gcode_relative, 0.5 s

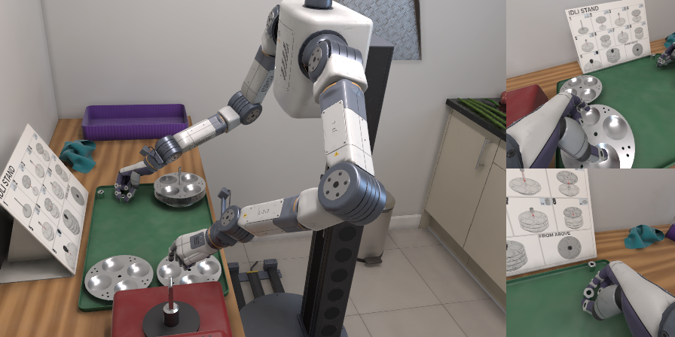R 590 -153 22, 32 42 -85, 80 -59 0, 6, tips 15 32 124, 16 62 126, 6 44 70, -10 41 62, -21 39 56. L 399 232 68, 1 -46 -89, -100 -3 0, 54, tips 15 0 125, 15 -94 125, 6 -44 74, -10 -40 66, -21 -39 59. Base. Camera 466 1201 862, -20 -86 -48, -98 19 6

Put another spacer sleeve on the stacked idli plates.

T1 G91 G1 X-3.0 Y-0.6 Z17.0 A0.0 B0.0 C0.0 S0.0
T1 M100 (thumb) 0.0 1.0 -1.2
T1 M100 (index) 0.1 -2.4 -1.6
T1 M100 (middle) 0.1 0.2 -4.3
T1 M100 (ring) 0.1 0.9 -3.9
T1 M100 (little) -0.7 0.3 -3.0
T2 G91 G1 X0.0 Y0.0 Z0.0 A0.0 B0.0 C0.0 S54.7
